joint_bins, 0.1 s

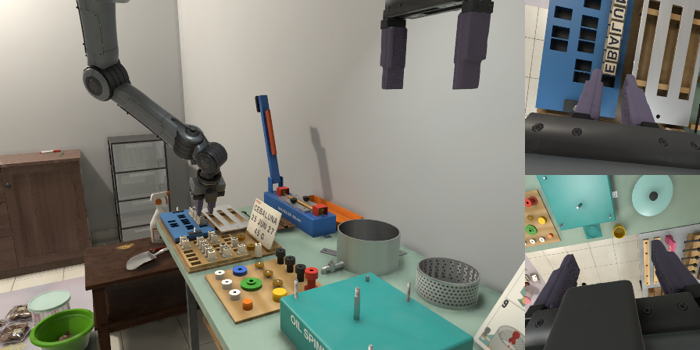R joints -27 118 4 127 -55 5 137, 339 -412 460, 0 0 -100, 0 -100 0, 94. L joints -3 33 -45 83 -2 -79 -42, 281 348 85, 0 50 -87, 100 0 0, 27. Torso joints 734. Base. Camera -26 -740 455, 41 88 -23, 90 -43 -2

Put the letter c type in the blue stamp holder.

128 128 128 128 128 128 128 255 135 121 120 125 130 122 130 73 128 128 128 128
